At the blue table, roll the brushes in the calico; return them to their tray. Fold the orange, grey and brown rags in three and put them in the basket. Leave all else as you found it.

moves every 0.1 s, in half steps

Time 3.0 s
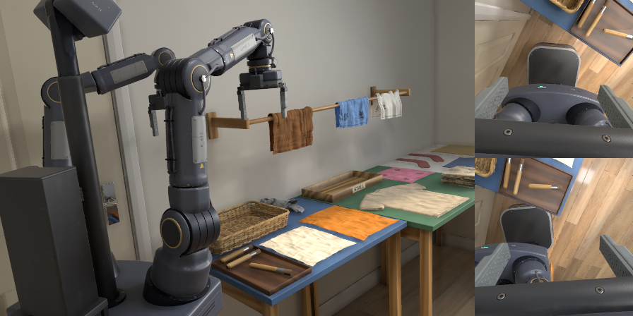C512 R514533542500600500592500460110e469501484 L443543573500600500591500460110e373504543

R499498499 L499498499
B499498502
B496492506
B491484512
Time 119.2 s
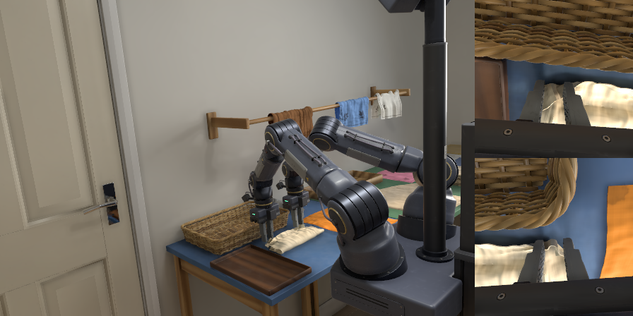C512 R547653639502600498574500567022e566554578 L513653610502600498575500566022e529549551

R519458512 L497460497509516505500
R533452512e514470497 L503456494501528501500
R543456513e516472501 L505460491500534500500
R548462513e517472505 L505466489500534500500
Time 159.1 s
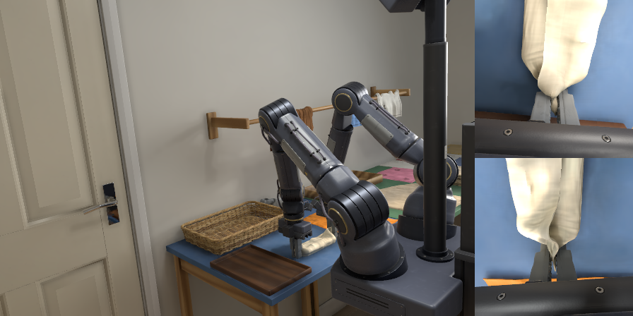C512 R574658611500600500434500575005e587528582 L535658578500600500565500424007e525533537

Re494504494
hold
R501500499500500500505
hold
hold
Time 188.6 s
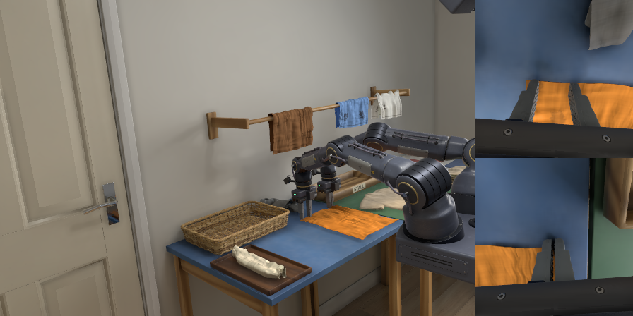C512 R591658696500600500577500564002e626570632 L558658669500600499577501564036e584574599

L503506497
hold
L501504499
hold
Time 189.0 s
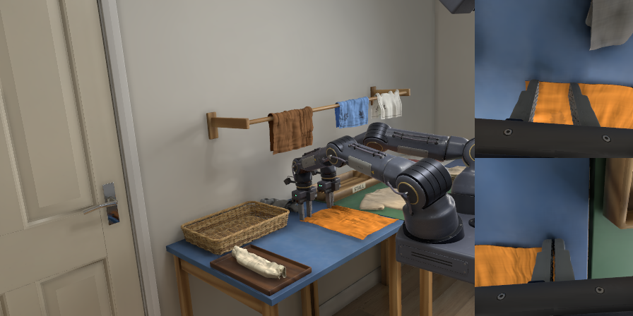C512 R591658696500600500577500564002e626570632 L558658669500600499577501564036e584574599

hold
L501504496500500500497
hold
hold
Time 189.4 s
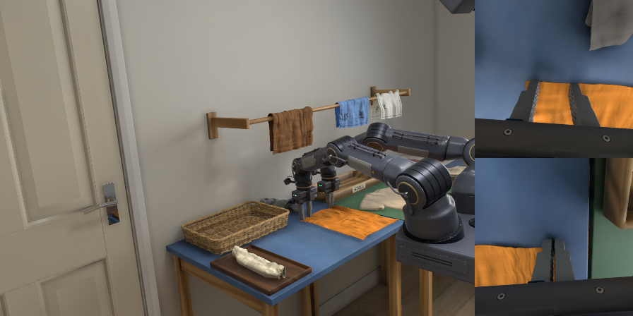C512 R591658696500600500577500564002e626571632 L558658669500600500577500564036e584574599

L500504497500500500508
hold
L501504496500500500497
hold
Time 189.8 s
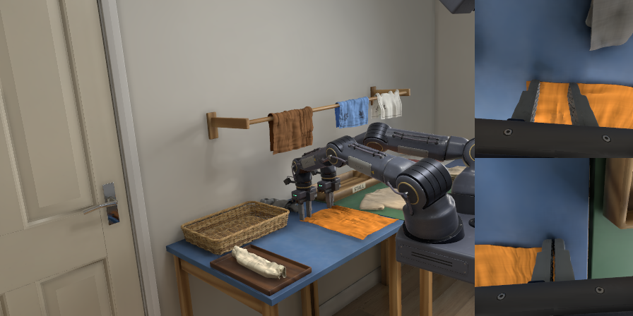C512 R591658696500600500577500564002e626571632 L558658669500600500577500564034e584574599

hold
hold
L501504496499500501497
hold
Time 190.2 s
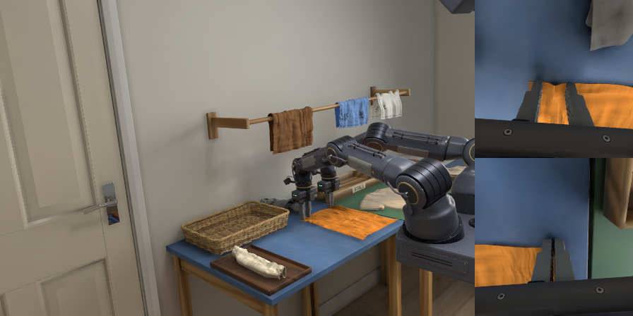C512 R591658696500600500577500564002e626571632 L558658669499600500577501564027e584574599

L501504496500500500497
hold
L501504496500500500497
hold
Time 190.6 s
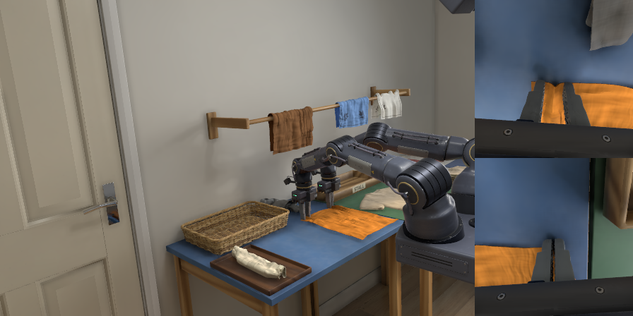C512 R591658696500600500577500564002e626571632 L558658669500600500577500564022e584573599

L501504496500500500497
hold
L500504497499500501497
hold
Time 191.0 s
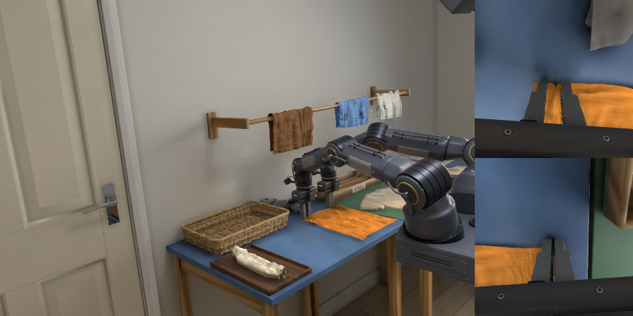C512 R591658696500600500577500564002e626571632 L558658669499600500577501564016e584574599

L501504496500500500497
hold
L501504496500500500497
hold
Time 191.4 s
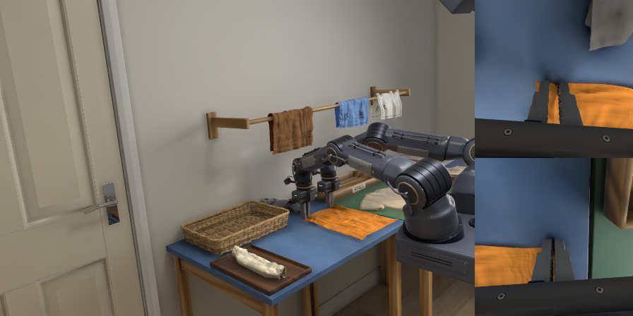C512 R591658696500600500577500564002e626571632 L558658669500600500577500564011e584573599

L501504496499500501497
hold
L500504494500500500497
hold
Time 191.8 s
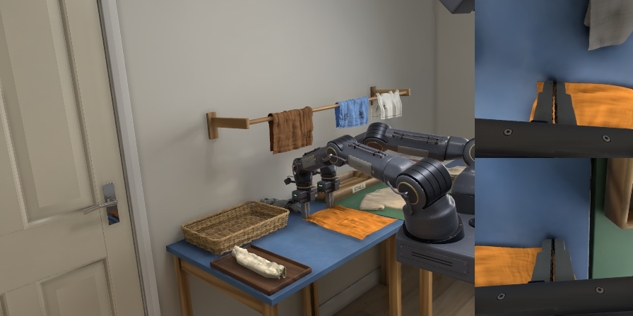C512 R591658696500600500577500564002e626570632 L559658669500600500577500564002e584573599

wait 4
L497504494
hold
L496504493
hold
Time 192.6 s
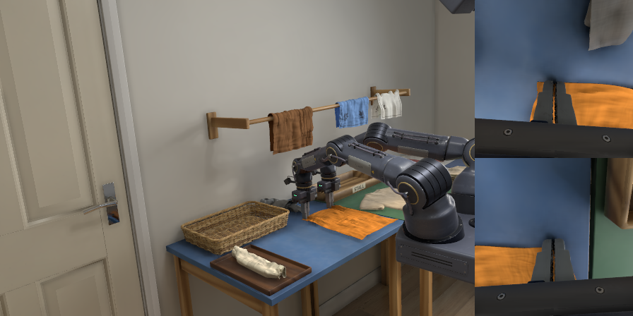C512 R591658696500600500577500564002e626570632 L559658669500600500577500564002e584573599

L494504492
hold
L494504492
L494504492
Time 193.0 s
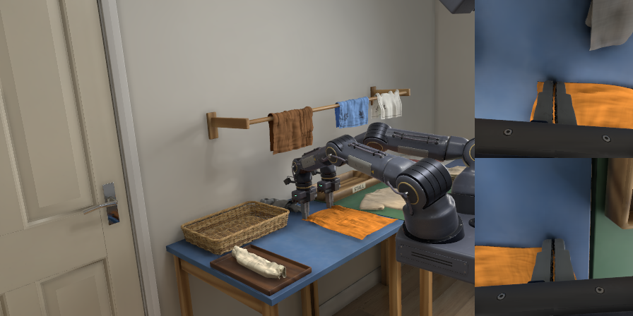C512 R590658696500600500577500564002e626570632 L558658669500600501577500564002e583573599

L493504490
hold
hold
L494504492
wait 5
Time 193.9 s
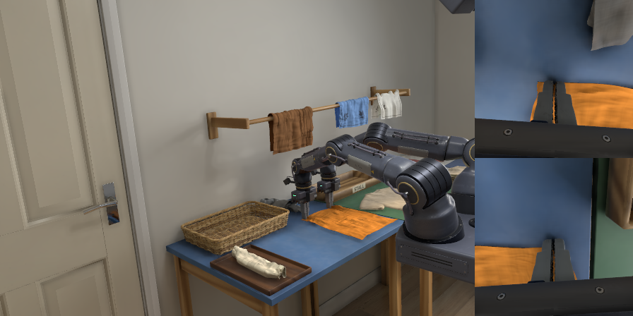C512 R590658696500600500577500564002e626570632 L558658669500600501577499564002e583573599

R508492494507500504500 L501494487504500507500
R512480487513500510500 L508482483510500513500
R518470481519500512500 L514470480516500515500
R521466478520500514500 L516464477519500515500
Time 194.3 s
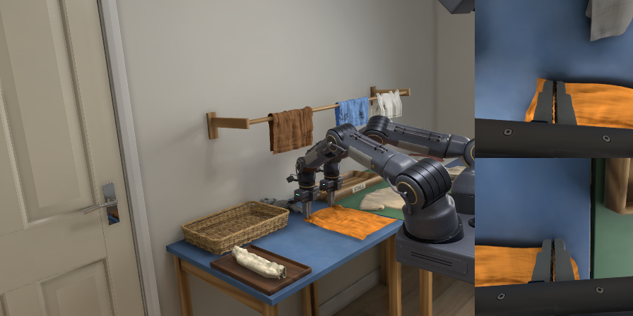C512 R592656694494600507577501564002e625561626 L560656667494600507577500564002e584560596

R521464476519500515500 L518464473519500515500
R523464473517500514500e506438453 L519464471516500515500
R525464471516500512500e510442455 L521464470516500515500
R526464470519502512500e519438460 L523464467516500515500
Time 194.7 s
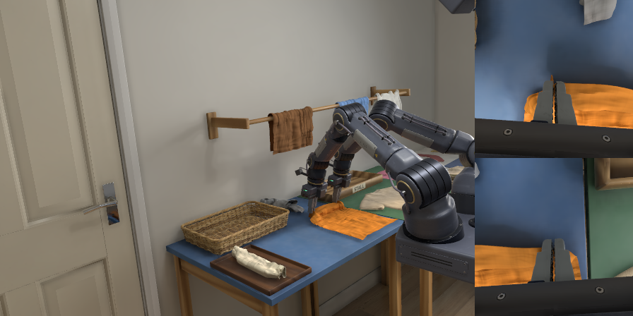C512 R595649689484597518576501564002e627547616 L563649662485597518577500564002e590543590

R528468468519502512500e529436472 L525468466517500514500
R528472468517500514500e536436482 L526472464519498515500
R529476467519500515500 L526476464517498517500
R529480467519500515500 L527478463516500515500
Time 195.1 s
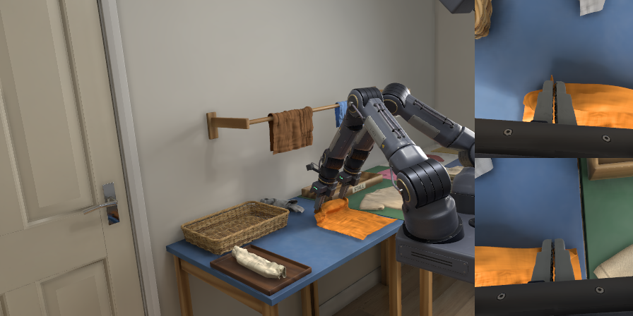C512 R601643682473591532577501564002e635532612 L569643655473591532577500564002e603531586

R526486470516500512500 L522484468514500514500
R523496473511500508500 L518490473512500511500
R522498477510500507500 L518494476510500510500
R524500475511500508500e611496609 L519500474512500511500
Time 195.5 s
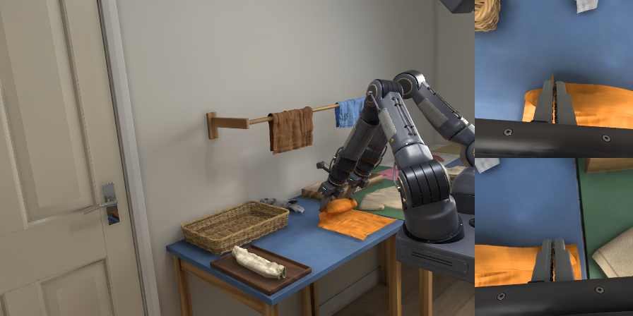C512 R606641676467586540577500564002e654523626 L574640649467585540577500564002e617527585

R525502477516502512500e597514598 L523508470513500512500
R522508474517502514500e565530579 L525516466514498511500
R522518471517500514500e538538564 L523524464514498511500
R522526471513500512500 L522528466513500512500
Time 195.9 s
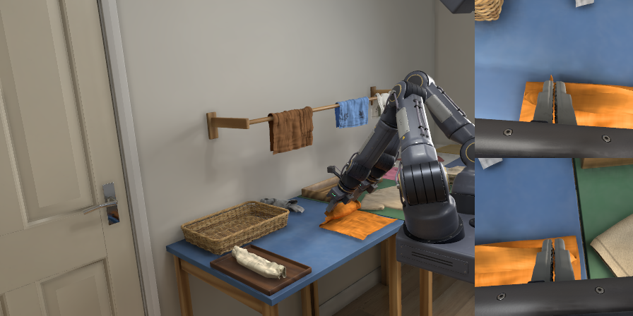C512 R611643670460578549577499564002e669527642 L579643643460578549577499564002e638533587

R521530473510500510500 L519530468510500510500
R519532474507500507500 L519532471507498507500
R519534474506502506500 L518536473506498506500
R519534480504502504500 L516534474503500506500
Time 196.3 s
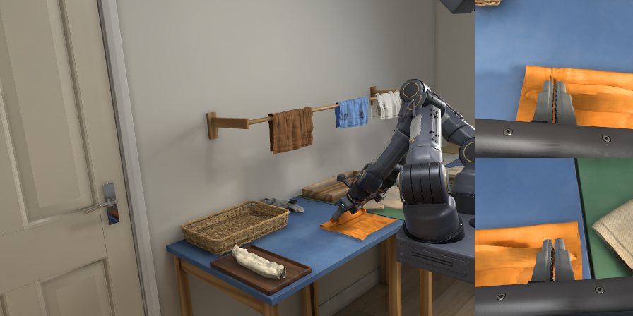C512 R615649665456572553577500564002e668535649 L583649638456572554577499564002e653545589

R514528483504502504500 L514530477502500504500
R508520489 L510522484
R504510496
R501504499500500500500
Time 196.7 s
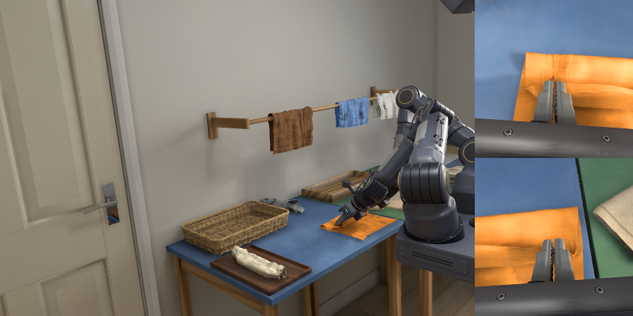C512 R617654662455571554577500564002e666540652 L585653635455571555577500564002e659551590

hold
hold
R496486507 L493490502500500500500
R490472513501502501500 L489476509501500501500e491486497
